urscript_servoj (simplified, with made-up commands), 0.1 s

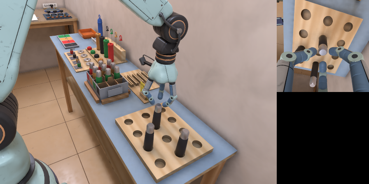R joints 27 11 107 6 53 7, 382 -199 127, 0 0 -100, 79 -61 0, 32, tips 0 -24 146, 21 12 147, -21 12 147. Torso joints 200. Base. Camera -93 -438 518, 68 47 -57, 60 -80 5
servoj([0.4786, 0.1962, 1.8675, 0.1068, 0.9193, 0.1204])
rq_move(198)
set_thumb([0.000, -0.024, 0.146])
set_index([0.021, 0.012, 0.147])
set_middle([-0.021, 0.012, 0.147])
set_torso([0.200])
set_base([0.000, 0.000, 0.0000])

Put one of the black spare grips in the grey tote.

servoj([0.4762, 0.2019, 1.8735, 0.1051, 0.9066, 0.1231])
set_thumb([0.000, -0.023, 0.147])
set_index([0.021, 0.011, 0.147])
set_middle([-0.021, 0.012, 0.146])
set_base([0.000, 0.000, -0.0001])
